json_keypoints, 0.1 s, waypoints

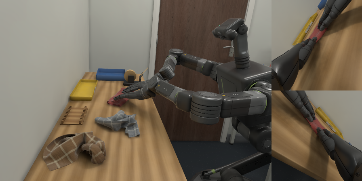R 568 -201 778, 23 -11 -97, 97 3 23, 29, tips 55 104 74, 27 143 97, 5 152 104, -18 145 98, -40 123 85. L 627 -48 776, 23 -8 -97, -69 69 -22, 30, tips 56 -104 74, 27 -144 96, 4 -154 101, -17 -145 97, -40 -123 85. Base. Camera 710 984 1231, -9 -94 -32, -100 8 6
{"right": {"points": [540.5, -188.7, 894.1, 543.9, -202.1, 772.4, 591.6, -200.8, 783.5], "thumb": [55.5, 103.7, 74.1], "index": [26.8, 142.9, 97.4], "middle": [4.7, 152.4, 103.6], "ring": [-17.6, 145.1, 97.7], "little": [-39.8, 123.2, 85.0]}, "left": {"points": [599.6, -37.9, 892.9, 609.7, -30.8, 771.0, 644.1, -65.3, 782.0], "thumb": [55.9, -104.1, 73.9], "index": [27.3, -144.3, 96.2], "middle": [3.8, -154.0, 101.2], "ring": [-17.5, -145.1, 97.2], "little": [-39.8, -122.5, 85.0]}, "base": [0.0, 0.0, 0.000]}

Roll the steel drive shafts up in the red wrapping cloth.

{"right": {"points": [548.0, -193.0, 892.2, 550.2, -205.0, 770.4, 597.1, -204.0, 780.6], "thumb": [55.5, 103.7, 74.2], "index": [27.2, 141.8, 98.7], "middle": [4.8, 150.6, 103.4], "ring": [-17.6, 145.1, 97.8]}, "left": {"points": [608.7, -40.3, 892.0, 617.3, -34.2, 770.0, 650.7, -67.6, 780.3], "thumb": [56.0, -103.6, 74.2], "index": [27.3, -143.3, 97.2], "middle": [4.5, -150.9, 104.4], "ring": [-18.1, -145.0, 97.0], "little": [-39.8, -123.3, 84.7]}, "base": [0.6, -0.8, 0.000]}
